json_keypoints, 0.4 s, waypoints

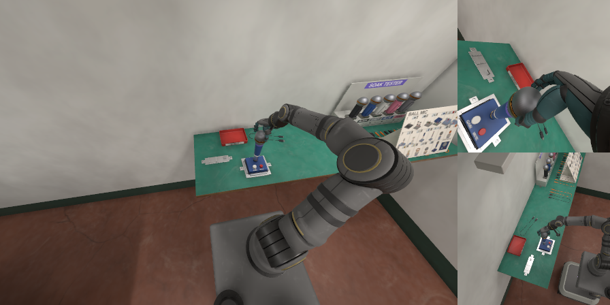R 515 -111 1030, 0 0 -100, 95 31 0, 66, tips 12 0 105, 20 79 105, 5 79 105. Base. Camera 14 144 1558, 62 -12 -78, -18 -98 0
{"arm": {"points": [516.0, -110.9, 1150.2, 474.5, -124.0, 1030.4, 556.4, -97.5, 1030.1], "thumb": [12.1, 0.1, 104.5], "index": [19.6, 78.6, 105.4], "middle": [5.0, 78.8, 105.4]}, "base": [0.0, 0.0, 0.000]}

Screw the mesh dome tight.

{"arm": {"points": [515.0, -111.7, 1150.5, 495.8, -150.4, 1030.6, 533.7, -73.0, 1030.5], "thumb": [12.1, 0.7, 104.5], "index": [19.6, 78.8, 105.4], "middle": [5.0, 79.5, 105.3]}, "base": [0.0, -0.1, 0.000]}
